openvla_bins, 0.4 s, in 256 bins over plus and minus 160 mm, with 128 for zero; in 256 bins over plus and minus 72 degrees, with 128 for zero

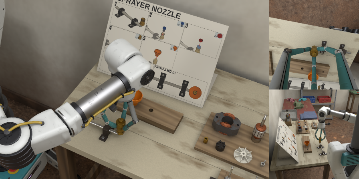R -44 110 1333, -4 68 73, -69 -55 47, 24, tips 0 -18 198, 15 9 199, -17 9 199. Camera 1123, 5 -69 -73

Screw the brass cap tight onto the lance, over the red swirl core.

128 128 128 126 158 160 13 128 131 127 125 127 126 131 126 126
